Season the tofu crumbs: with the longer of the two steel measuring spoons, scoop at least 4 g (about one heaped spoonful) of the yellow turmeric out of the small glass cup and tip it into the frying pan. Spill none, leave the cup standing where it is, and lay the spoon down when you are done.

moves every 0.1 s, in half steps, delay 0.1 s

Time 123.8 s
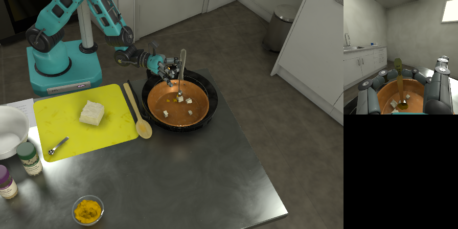C551 R521711475590483460458489410005t500487608i519577616m500507609r481580614

R470496497487504469500
R475498500488502473500
R483500501490500480500
R489492501494500486500
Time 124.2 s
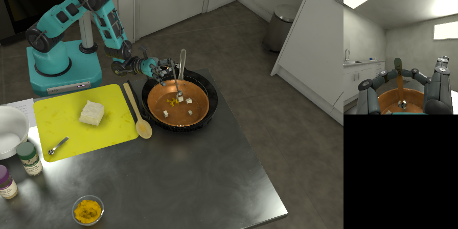C551 R515710474583460461454490412005t500487608i519577616m500507609r481580614

R489454503494500486500
R488430505493500483500
R497486501497500495500
R508548496503500509500
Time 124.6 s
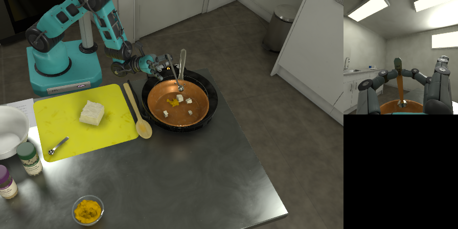C551 R513701475578450463453491412005t500487608i519577616m500507609r481580614

R503512499501500503500
R492452504497500491500
R497488501499500497500
R510556495505500512500
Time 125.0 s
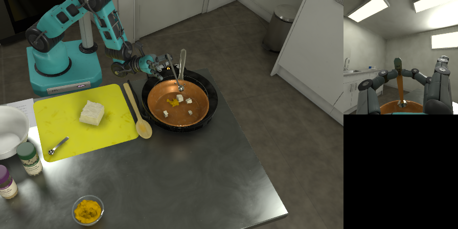C551 R513701475578450463453490412005t500487608i519577616m500507609r481580614

R510556495
R503520499
hold
R500500500502500501500
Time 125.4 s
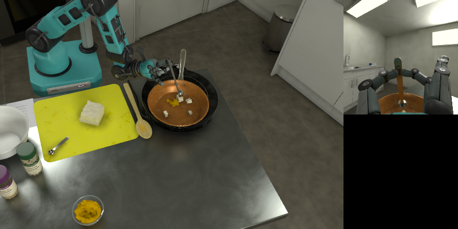C551 R514710474581455462453490412005t500487608i519577616m500507609r481580614

hold
hold
R505500497503500505500
R511498493505500512500
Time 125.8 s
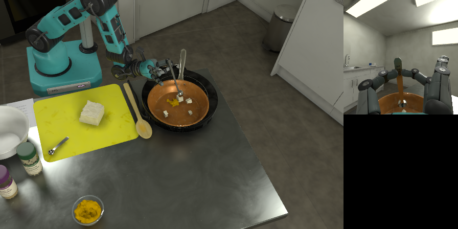C551 R514710474581456462454490412005t500487608i519577616m500507609r481580614

R519498485510502522500
R526498479516502530500
R526498470519504540500
R523500461519504546500
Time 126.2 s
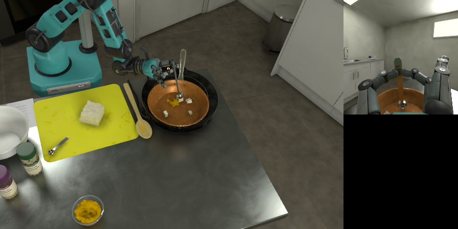C551 R519710470587475458454490412005t500487608i519577616m500507609r481580614

R509504451519506548500
R495510442517508547500
R477518434513510544500
R463524425510512543500
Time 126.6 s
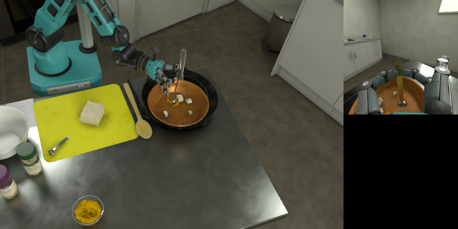C551 R520712459587511452454486413005t500487608i519577616m500507609r481580614

R452530418504514539500
R444534413502514534500
R441540414499512529500
R441542414496512526500
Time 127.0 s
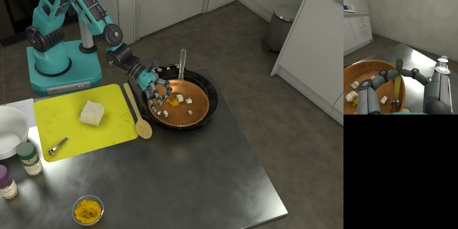C551 R509719441576534445451475417008t500486608i519577616m500509610r481580614

R444546413493512521500
R446546412491512516500
R448544404490510512500
R456536406491508508500t500503499m500497498
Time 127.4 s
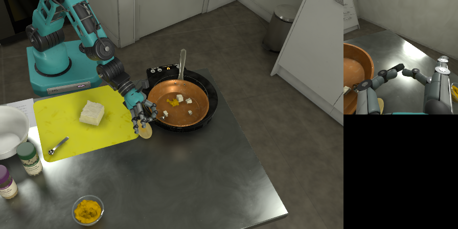C551 R497729421565542437448465422003t500488607i519577616m500506608r481580614

R462524406494506505500t500501501i500509492m500500501r500506494
R477510438t500504501m500498502
Rt500504501
Rt500505500
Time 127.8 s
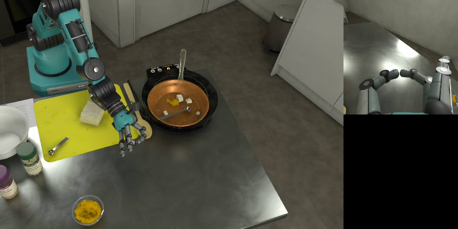C551 R490733405562541434446461425000t500490608i519581613m500504609r481582612

R500500500t500505500
Rt500502498i500504497m500496497r500503497
Rt500502498i500501499m500495497r500501499
hold
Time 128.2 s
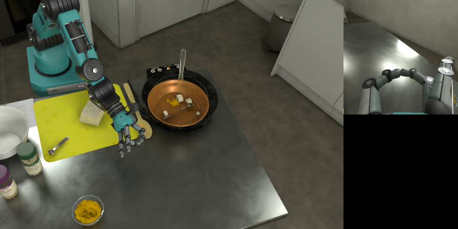C551 R490733405562541433446461425000t500493608i519583611m500504610r481582612

Ri500498502r500500499
Ri500496503r500501500
Ri500496503
Ri500497502m500497498r500501499
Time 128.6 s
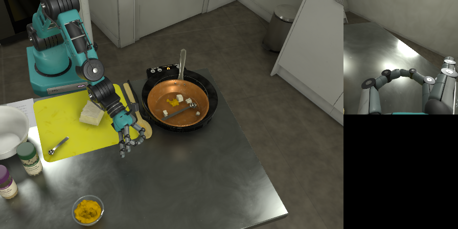C551 R490733405562541433446461425000t500492608i519582612m500503610r481579614

Rt500501499i500497502
Ri500497502r500498501
R502500501499498502500i500498501m500498498
R505498504496494505500t500497499i500502499m500503499r500501499
R508498509490488512500t500491500i500507495m500512500r500506496
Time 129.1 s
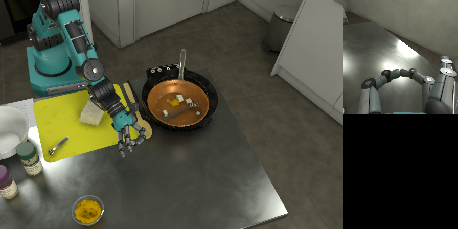C551 R490733406563542434448460425000t500492608i519577616m500504609r481578614

R514496517483476520500t500488500i500509493m500515500r500507494
R520496523476466528500r500506495
R525494527471460533500
R528494530468454536500
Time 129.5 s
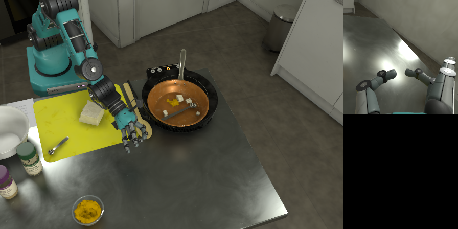C551 R494732410568544441471442424020t500482608i519584610m500517609r481585609

R527496534465450537500m500501500
R527498534466450535500i500502498
R525496533464450535500
R523498533464450533500
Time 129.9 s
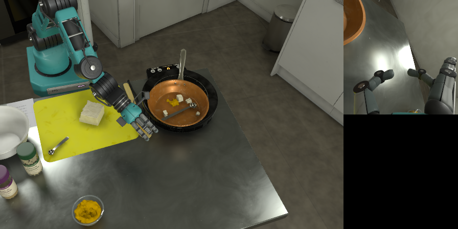C551 R500731417574550455515422439024t500480607i519585610m500519609r481586608

R523498534464448533500
R521500534465448531500
R521500534464446528500
R521502534464446528500i500503497
